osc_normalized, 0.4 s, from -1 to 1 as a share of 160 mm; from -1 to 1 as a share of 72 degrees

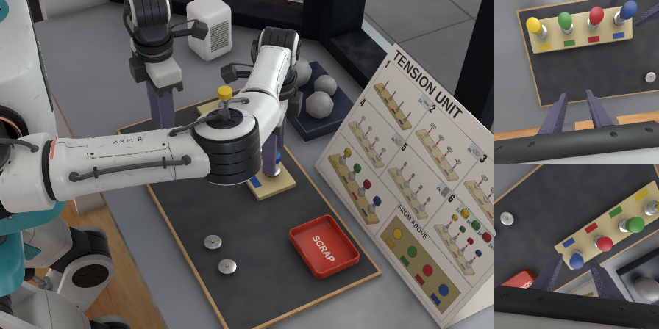R 521 -57 82, 0 1 -100, 55 83 0, 62. L 336 57 124, 0 -1 -100, 14 -99 1, 42. Base. Camera 164 -927 1066, 22 64 -73, 95 -32 1

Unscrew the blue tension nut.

[-0.004, 0.002, -0.002, 0.002, 0.002, -0.278, 0.61, 0.000, 0.000, 0.000, 0.000, 0.000, 0.000, 0.34, 0.000, 0.000, 0.000]
